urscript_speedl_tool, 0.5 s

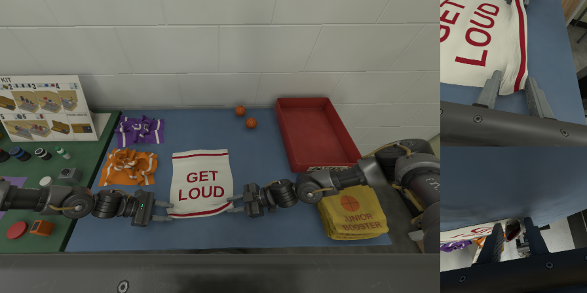R 41 693 218, -83 56 -2, 3 0 -100, 33. L -190 693 192, 83 56 3, 3 0 -100, 38. Base. Head 0 54. Camera 1510, 0 81 58, 100 0 0

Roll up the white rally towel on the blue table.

speedl(in_tool([0.000, 0.000, 0.000, -0.01, 0.00, 0.01]), a=5) # right
rq_move(174) # right
speedl(in_tool([0.000, 0.000, 0.000, 0.00, 0.00, 0.00]), a=5) # left
rq_move(167) # left
set_base([0.000, 0.000, 0.000])
set_head([0.00, 0.00])
